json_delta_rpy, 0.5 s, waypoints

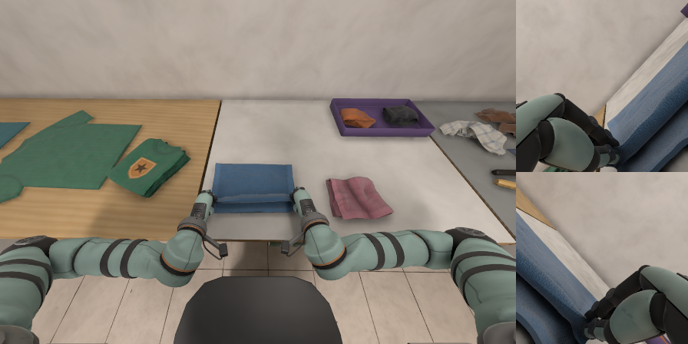R 397 -110 856, 54 6 -84, 83 8 55, 0, tips 12 32 105, 19 43 106, 3 41 106. L 389 135 854, 55 -2 -84, -83 3 -55, 0, tips 13 -33 105, 18 -43 106, 3 -41 105. Base. Head 0 45. Camera 154 0 1328, 58 0 -81, 0 -100 0

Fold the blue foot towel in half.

{"right": {"position": {"x": 13.5, "y": 0.5, "z": 6.7}, "rotation": {"roll": -0.5, "pitch": 3.1, "yaw": 0.0}, "thumb": {"thumb_x": 6.5, "thumb_y": 42.8, "thumb_z": -28.4}, "index": {"index_x": -5.6, "index_y": -30.5, "index_z": -19.9}, "middle": {"middle_x": 2.0, "middle_y": -14.2, "middle_z": -8.8}}, "left": {"position": {"x": 1.6, "y": -0.3, "z": 5.1}, "rotation": {"roll": 0.0, "pitch": 3.3, "yaw": 0.0}, "grip": 0.01, "thumb": {"thumb_x": 6.6, "thumb_y": -41.4, "thumb_z": -28.2}, "index": {"index_x": -4.2, "index_y": 29.5, "index_z": -17.9}, "middle": {"middle_x": 1.0, "middle_y": 14.7, "middle_z": -9.5}}, "base": {"forward": 0.0, "left": 0.1, "turn_left": 0.0}, "head": {"pan": -0.1, "tilt": 0.0}}
